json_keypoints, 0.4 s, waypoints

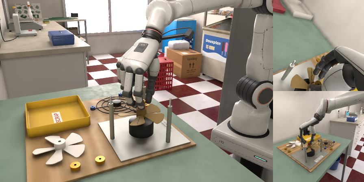R 558 -171 959, 1 0 -100, 98 18 1, 30, tips 26 41 177, 34 92 178, 9 92 178, -14 57 94, -30 55 85. Base. Camera 1065 312 1272, -65 -66 -37, -71 70 0
{"arm": {"points": [556.9, -171.5, 1078.5, 533.2, -175.6, 958.4, 582.1, -166.6, 958.7], "thumb": [25.9, 40.8, 176.8], "index": [33.6, 91.6, 177.6], "middle": [8.6, 92.0, 177.7], "ring": [-14.1, 57.1, 93.6], "little": [-30.3, 55.4, 84.8]}, "base": [0.0, 0.0, 0.000]}

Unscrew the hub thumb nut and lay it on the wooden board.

{"arm": {"points": [548.0, -182.2, 1078.6, 523.5, -180.1, 958.5, 574.2, -184.2, 958.8], "thumb": [20.7, 39.1, 176.9], "ring": [-14.1, 57.0, 92.8], "little": [-30.0, 55.4, 85.0]}, "base": [0.1, 0.0, 0.000]}
